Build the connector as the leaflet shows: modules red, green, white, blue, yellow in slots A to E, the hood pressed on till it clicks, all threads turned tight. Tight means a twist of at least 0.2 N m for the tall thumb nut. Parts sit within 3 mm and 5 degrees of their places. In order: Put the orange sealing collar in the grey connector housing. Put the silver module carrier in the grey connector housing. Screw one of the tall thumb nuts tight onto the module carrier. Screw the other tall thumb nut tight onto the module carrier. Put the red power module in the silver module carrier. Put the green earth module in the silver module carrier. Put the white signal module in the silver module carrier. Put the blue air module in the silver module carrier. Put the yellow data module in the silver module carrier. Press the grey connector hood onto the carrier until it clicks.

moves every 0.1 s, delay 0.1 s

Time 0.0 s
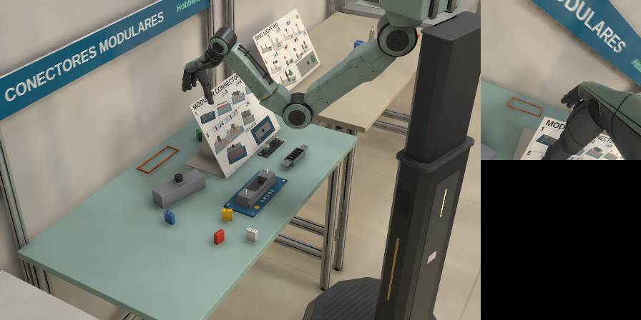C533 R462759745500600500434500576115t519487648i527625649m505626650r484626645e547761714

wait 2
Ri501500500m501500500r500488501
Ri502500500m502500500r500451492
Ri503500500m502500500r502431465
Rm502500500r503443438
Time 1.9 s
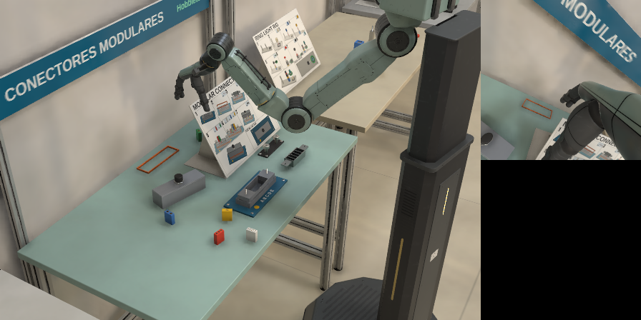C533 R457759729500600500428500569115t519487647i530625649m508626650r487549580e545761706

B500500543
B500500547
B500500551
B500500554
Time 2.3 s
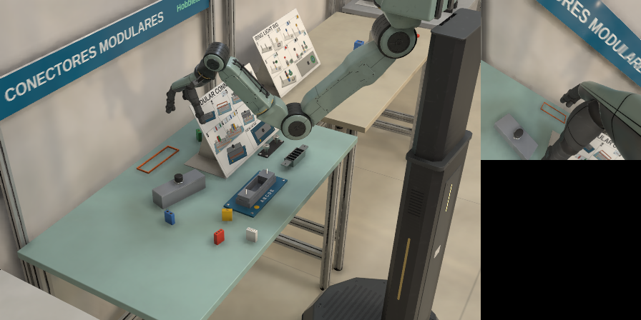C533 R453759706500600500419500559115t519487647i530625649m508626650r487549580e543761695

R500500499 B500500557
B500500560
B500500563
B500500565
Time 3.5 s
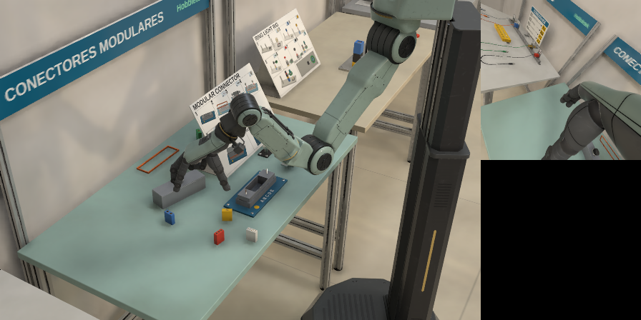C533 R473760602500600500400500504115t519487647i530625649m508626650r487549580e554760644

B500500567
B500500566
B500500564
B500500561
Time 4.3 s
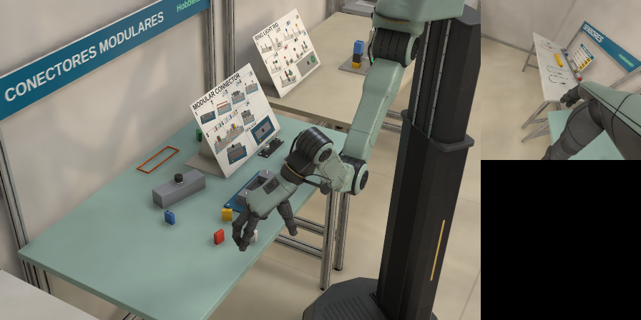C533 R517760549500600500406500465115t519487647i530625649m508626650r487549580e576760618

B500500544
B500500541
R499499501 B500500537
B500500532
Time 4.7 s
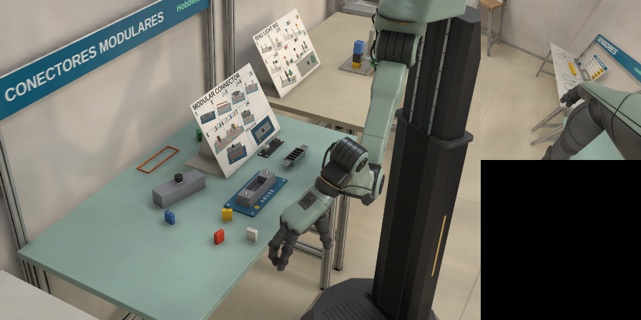C533 R538760534500600500412500453115t519487647i530625649m508626650r487549580e586760611

B500500527
B500500522
B500500517
R499500501 B500500512
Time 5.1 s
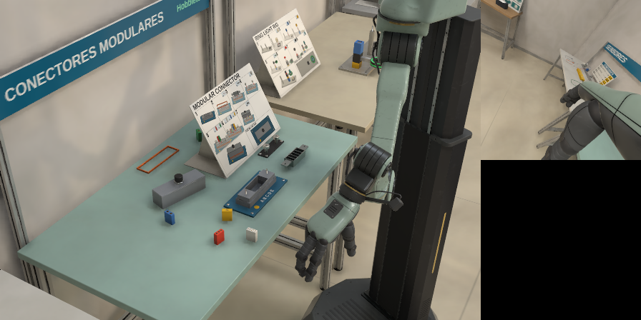C533 R551759527500600500416500445115t519487647i530625649m508626650r487549580e593760607

B500500507
B501500502
B508500500
B519500499
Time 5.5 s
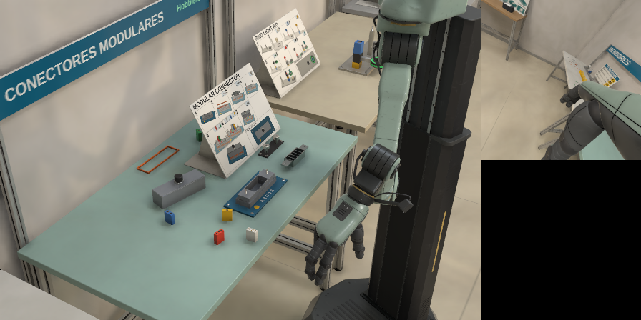C533 R555759525500600500418500443115t519487647i530625649m508626650r487549580e594761606

B531500499
B541500499
B548500500
R498501499 B553500500
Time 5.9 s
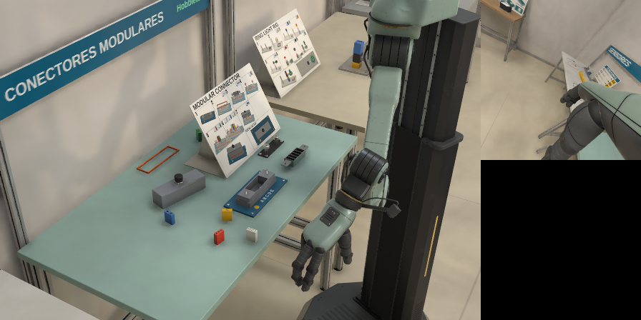C533 R544759518500600500418500443115t519487647i530625649m508626650r487549580e584761599

B555500500
B555500500
B551500500
B545500499
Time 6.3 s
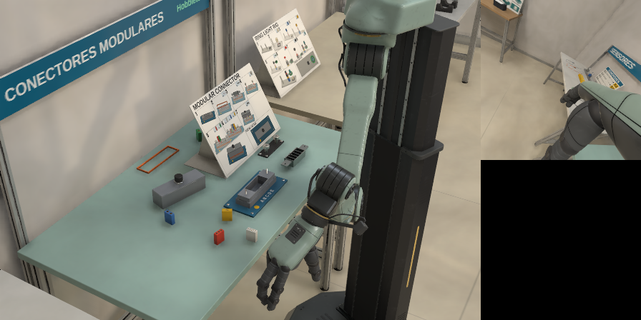C533 R524759504500600500418500443115t519487647i530625649m508626650r487549580e564760586

B537500499
B527500500
B515500500
hold
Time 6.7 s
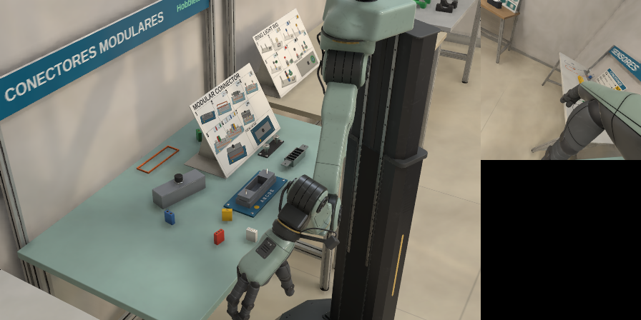C533 R510760495500600500418501443115t519487647i530625649m508626650r487549580e550760576

hold
hold
hold
hold
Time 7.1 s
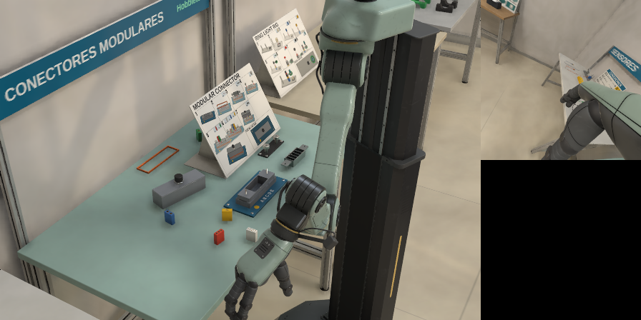C533 R510759495500600500418500443115t519487647i530625649m508626650r487549580e549760576

hold
hold
hold
R496502513499502501500t500503501i500494501m500497500
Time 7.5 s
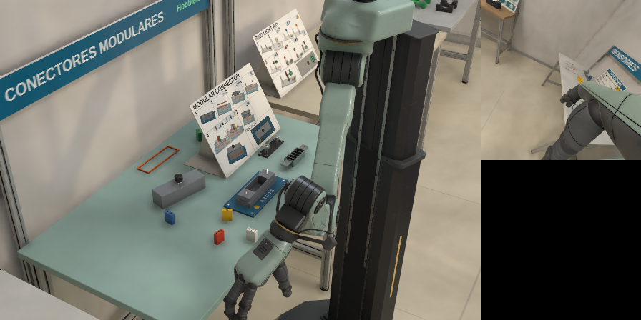C533 R509760494500600500418500443115t519487647i530625649m508626650r487549580e549761576

R490505526498503502500t500506501i500491501m500493500
R485508538497505503500t500509501i500489500m500491500
R483509546497506504500t500510500i500490500m500490500
R483509549497506504500t500510500i500491500m500490500
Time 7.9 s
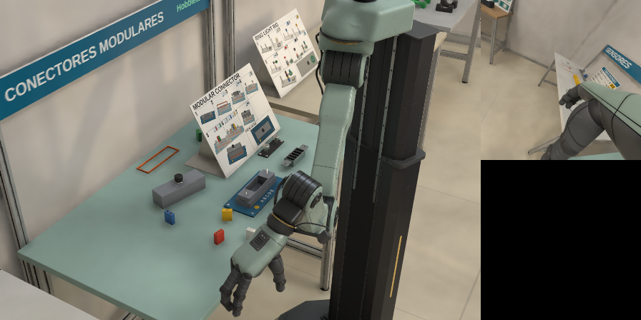C533 R505761504497600497415496447104t520494649i530615650m508619650r487549580e549767583

R483509549497507504500t500510500i500490500m500489500
R482510548497507504500t500510500i500496500m500489500
R482511548497506504500t500505500i500496500m500495500
R482511549498506503500t500504500i500497500m500495500
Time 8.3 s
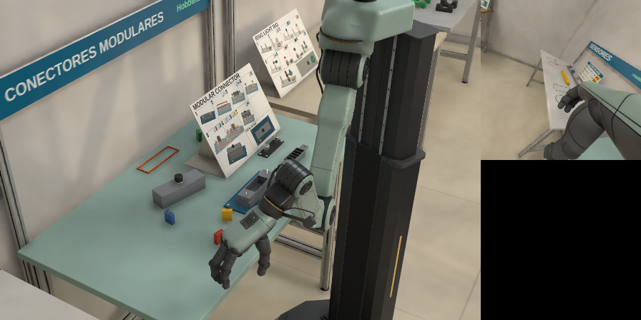C533 R497765526490599492411488456079t520506649i530603650m508605650r487549580e550777599

R482510549498507503500t500499500i500501500m500499500
R482509548498507503500t500508500i500497500m500495500r500500499
R482510548499507503500t500501500i500499500m500499500r500500499
R482510548499507503500t500501500i500499500m500499500
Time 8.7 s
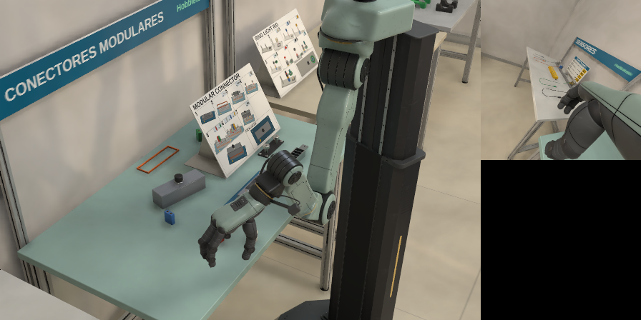C533 R489770547485598488408482466072t520510649i530602650m508601650r487549580e553785616

R482510548499507502500t500499500i500499500r500500501
R482510548499507502500
R482510548500507502500
R482509548500506502500
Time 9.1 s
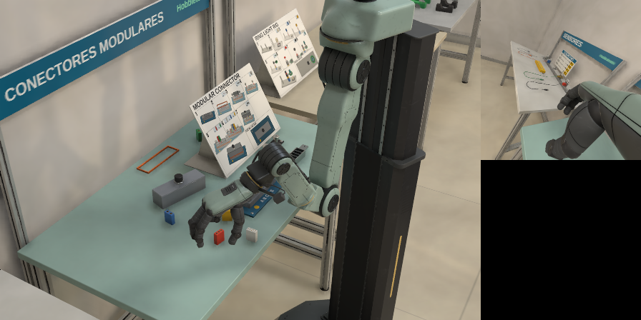C533 R481774568480597487406478476069t520512649i530600650m508600650r487549580e558788631

R482509547500506502500
R482510547501507502500
R482510548501507502500
R482509548501507501500
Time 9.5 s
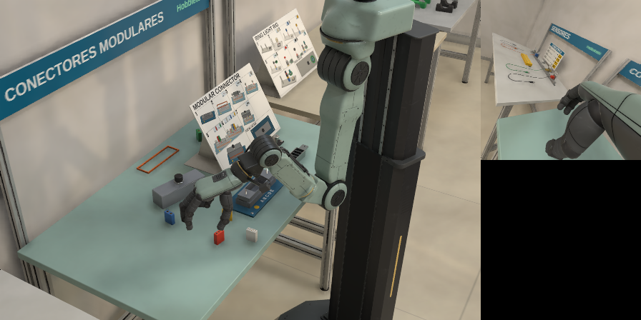C533 R472778590477597489404476485069t520512649i530600650m508600650r487549580e565790641

R482509547501507501500
R482509547501507501500
R482509548501507501500
R482509548501507501500
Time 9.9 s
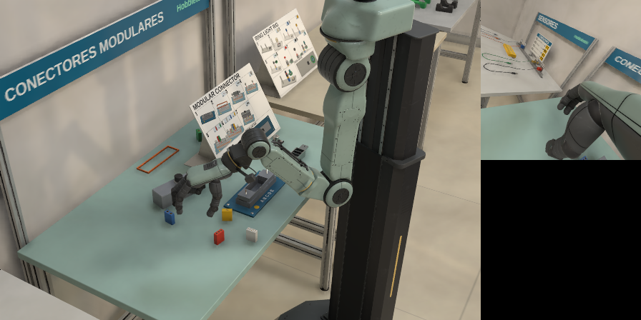C533 R464782611475597492403475494069t520512649i530600650m508600650r487549580e569790644

R482509548501508501500
R482509548501508501500
R482509547502507500500
R482509547502506500500
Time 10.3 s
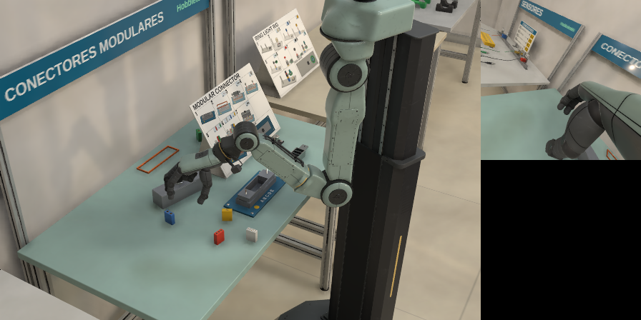C533 R456786632474596494404474504069t520512649i530600650m508600650r487549580e570790644

R482509548501507500500
R482508548501507500500
R482509547502507499500
R482509548501507499500
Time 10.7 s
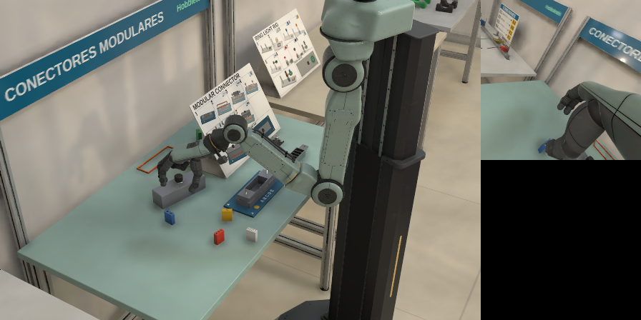C533 R449790654474597498404475513069t520512649i530600650m508600650r487549580e564790645

R482510548501507499500
R482510548501507499500
R482510547501507498500
R482511547501507498500
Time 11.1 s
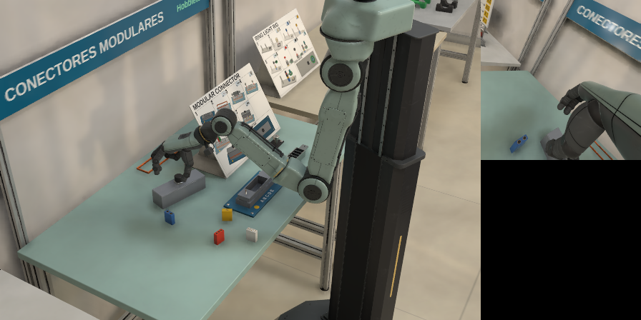C533 R441795675476597501406477523069t520512649i530600650m508600650r487549580e555789649

R482512547500506497500
R481513547500506497500
R481513547500507497500
R482513547500507496500
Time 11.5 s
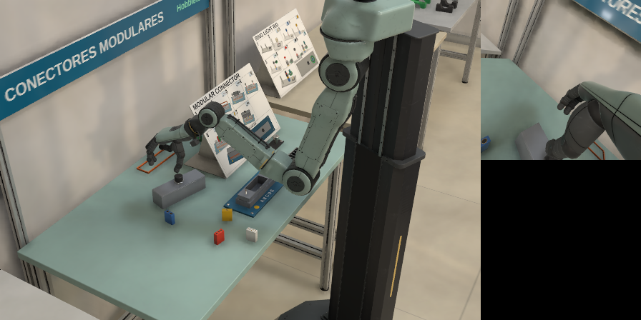C533 R433800697481598502407481532069t520512649i530600650m508600650r487549580e544786657

R482514546500506496500
R482515546499506496500
R481516546499507495500
R481516546499507495500
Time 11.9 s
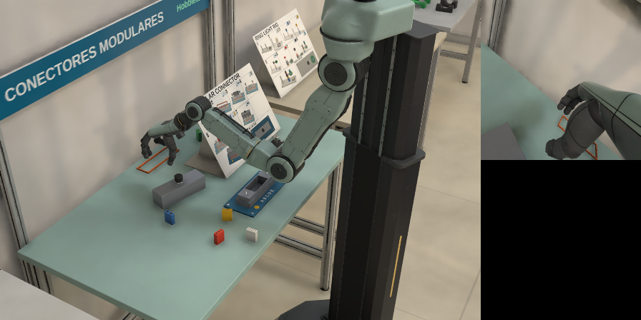C533 R426807718487599501410488541069t520512649i530600650m508600650r487549580e532780667

R482516545500506495500
R484516541500505496500
R485515537500505496500
R489511525501504497500
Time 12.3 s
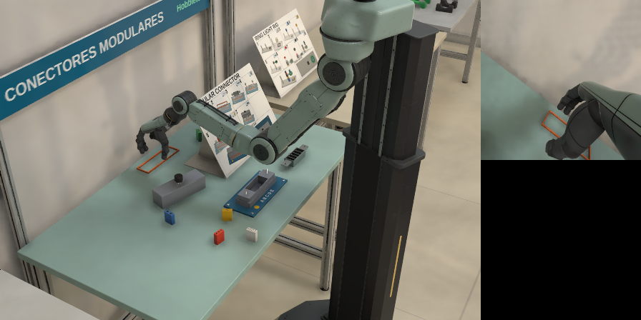C533 R419815738496600500413496550069t520512649i530600650m508600650r487549580e520770679

R495504510
hold
hold
hold
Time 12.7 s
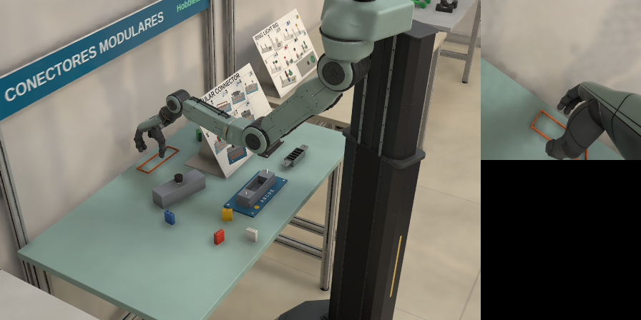C533 R416818745499600500415499553069t520512649i530600650m508600650r487549580e515765683

hold
R499500500
R498500500
hold
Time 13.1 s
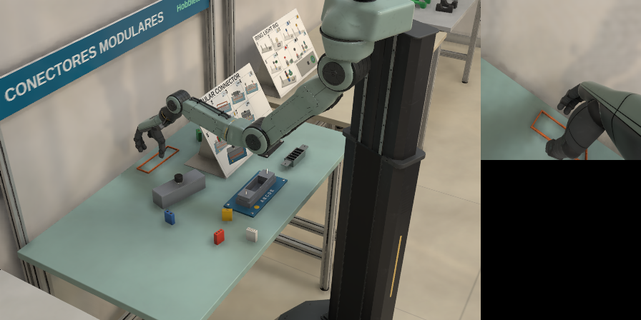C533 R416818744498600500415498553069t520512649i530600650m508600650r487549580e515766683

hold
hold
R497506508499501499500
R495511514499502498500
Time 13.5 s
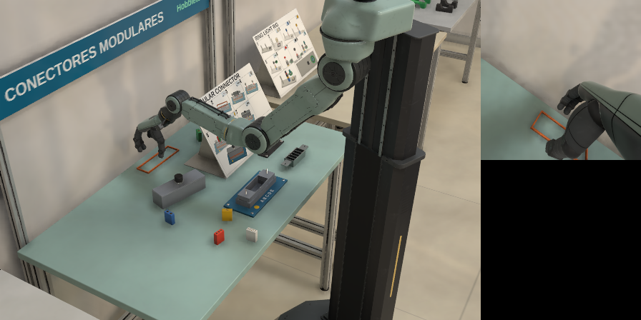C533 R415818745498600500415499553069t520512649i530600650m508600650r487549580e515765683

R496508510
R499503503
hold
hold
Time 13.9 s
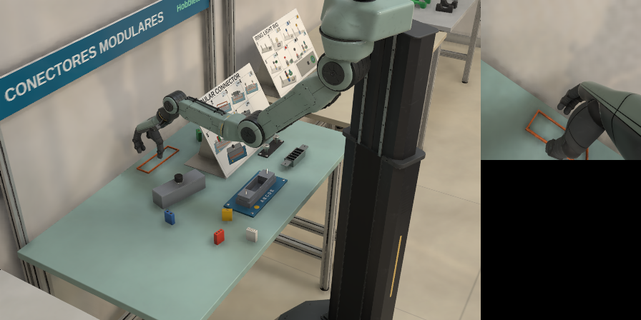C533 R414821748500600499416501554069t520512649i530600650m508600650r487549580e512761686

hold
hold
R498509502t500503500i500497500m500496500
R498516503t500505500i500496500m500495500
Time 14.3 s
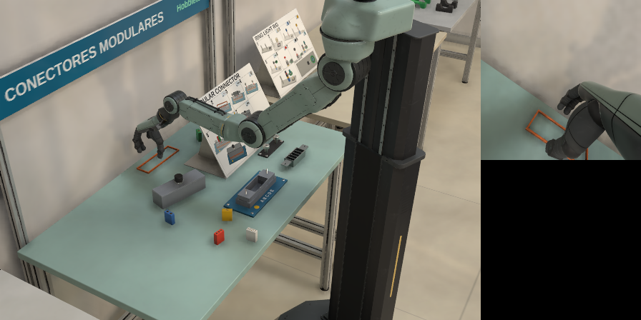C533 R414821748500600500416500554069t520512649i530600650m508600650r487549580e512762686

R499518502i500495500m500495500
R500518501t500504500i500495500m500495500
R500515500t500504500i500495500m500495500
R500511500t500504500i500495500m500495500
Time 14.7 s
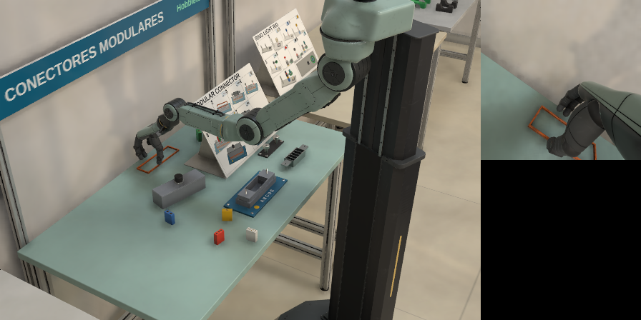C533 R414830749500600499416501554057t520517649i530593650m508593650r487549580e511760687

Rt500504500i501495500m500495500
R500501500t500504500i501495500m500495500
Rt500499500i500494500m500495500
Ri500494500m501500500
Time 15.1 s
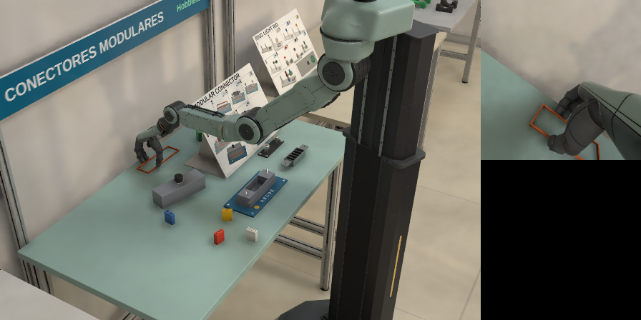C533 R414831749500600500416500554047t520521649i531587650m508587650r487549580e510759687

Rt500505499i499498499m500498499r500500499
Rt500509499i499499499m500498499r500500497
Rr500500496
Rt500507500i500498500m500498500r500500496
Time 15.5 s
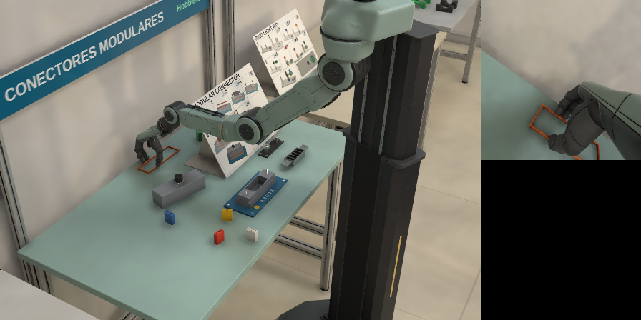C533 R414831749500600500416500554042t520524648i530584649m508585649r487549578e510759687

Rt500506500i500497500m500497500r500500497
Rt500506499i500496499m500496499r500500497
Rt500507499r500501497
Rt500508499m500495499r500501497
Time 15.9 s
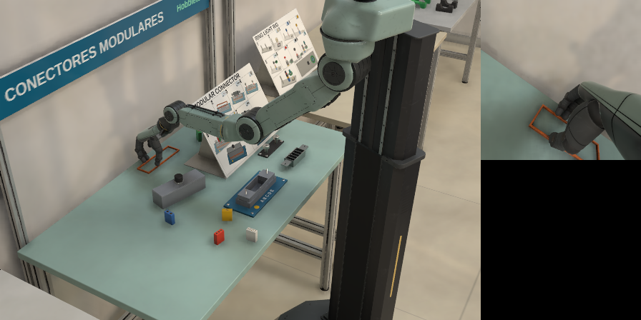C533 R414831749500600500416500554038t520526649i530581649m508584650r487549574e510759687

Rt501509498i500497500r500501497
R500501500t501510498r500501497
R500500500m500494498r500501497
R500499500
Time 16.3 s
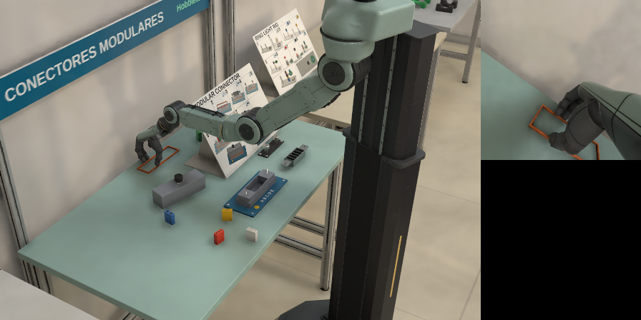C533 R414831749500600500416500554037t520526648i530581649m508584650r487550570e510759687

R500498500
R500496500t501510498r499501499
R500492499
R502483497501500501500
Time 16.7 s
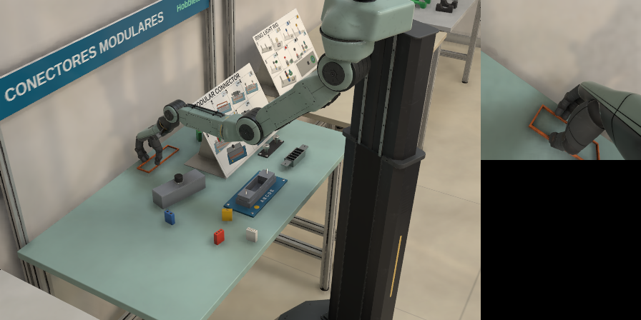C533 R414830749500600500416500554037t520526648i530581650m509584650r486551568e510759687

R504474493501500502500
R506472487502501503500
R508474481502501504500
R510477478502500505500
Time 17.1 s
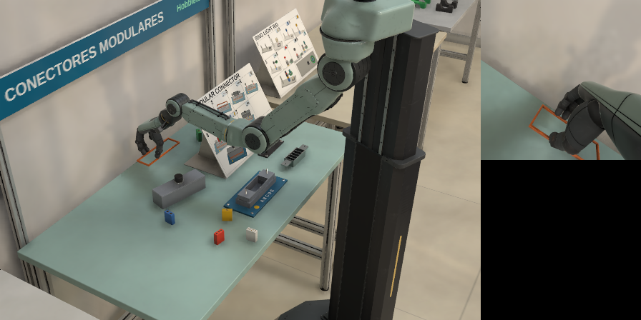C533 R415819745496600502416495555037t520526648i530581650m509585650r486552568e515765683

R513479474503500506500
R515481468503500507500
R517481464503501508500
R521481460504501508500
